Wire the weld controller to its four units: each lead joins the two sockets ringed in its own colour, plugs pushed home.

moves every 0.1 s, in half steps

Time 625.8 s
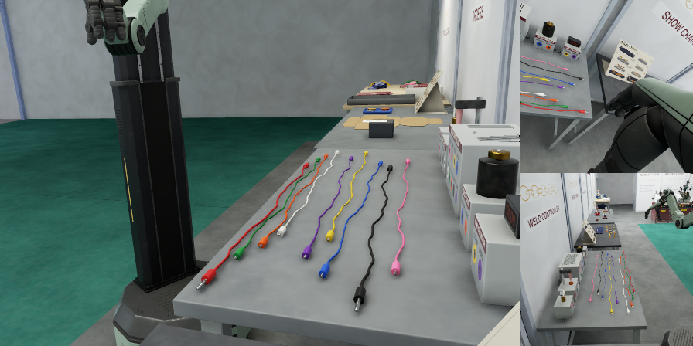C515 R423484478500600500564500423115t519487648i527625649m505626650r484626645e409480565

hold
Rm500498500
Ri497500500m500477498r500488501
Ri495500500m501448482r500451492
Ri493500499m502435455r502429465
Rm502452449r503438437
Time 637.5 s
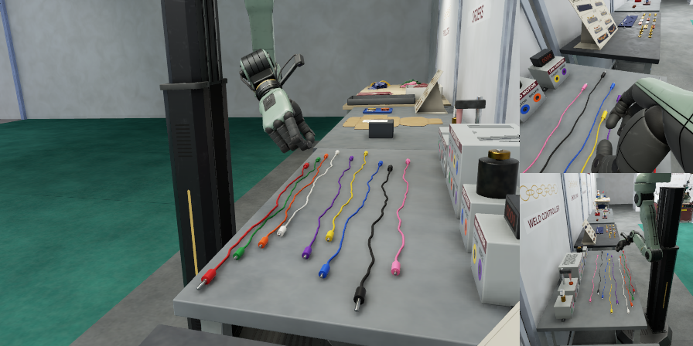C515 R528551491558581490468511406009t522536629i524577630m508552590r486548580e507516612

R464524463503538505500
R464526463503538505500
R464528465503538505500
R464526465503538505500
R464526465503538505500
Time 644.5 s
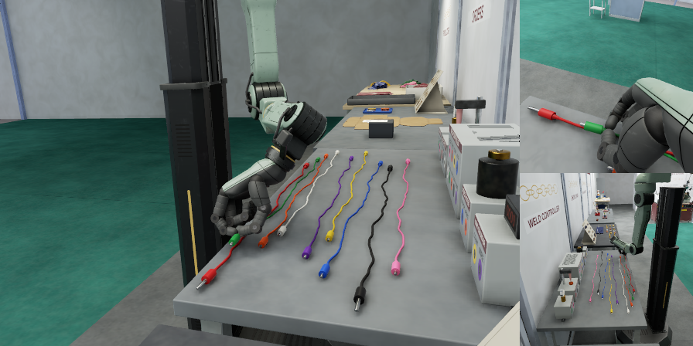C515 R488585444493589454407510535000t522553628i524573630m508553577r486550569e506528547

R504498499498498500500r500502498
R518492496498496500500
R536482495500492500500
R562476491500484500500
R583472487500476500500
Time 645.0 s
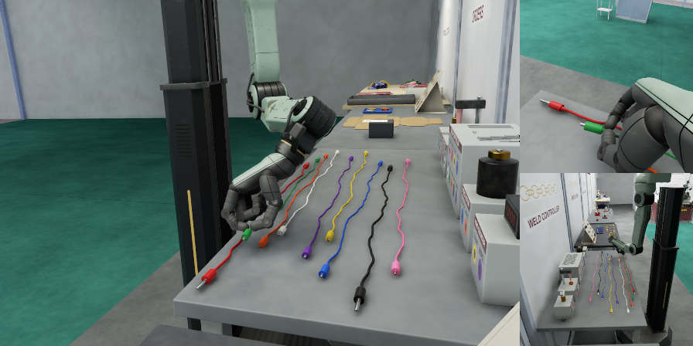C515 R496581443496588453405510528000t522553628i524573630m508554576r486552567e507528548

R593472485502474498500
R599472484502472498500
R601474487500472498500
R601476493500472498500
R600478500502470498500
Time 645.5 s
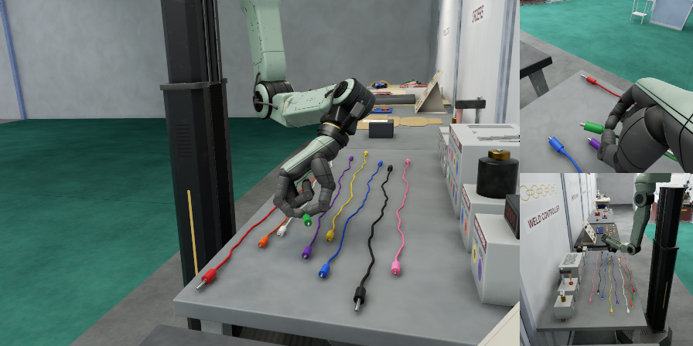C515 R524574439508588454401511503000t522553628i524573630m508554576r486552567e512527545

R601480505502470498500
R601482514500470498500
R599486524500470498500
R594492540502470500500
R588496551502470500500
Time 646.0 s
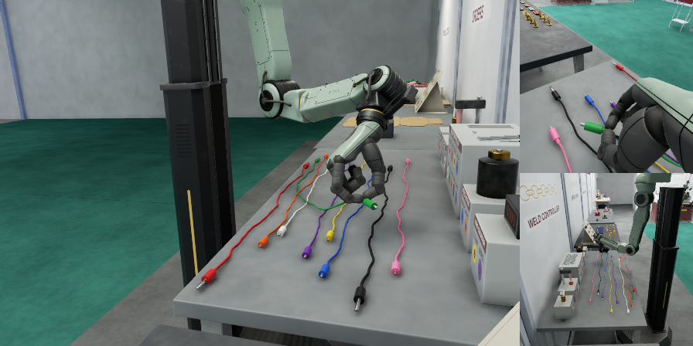C515 R552570445521589459404511475000t522553628i524573630m508554576r486552567e516527547

R581500563502470498500
R572506573502470498500
R566508580502470498500
R561512585502470498500
R555516589502472498500
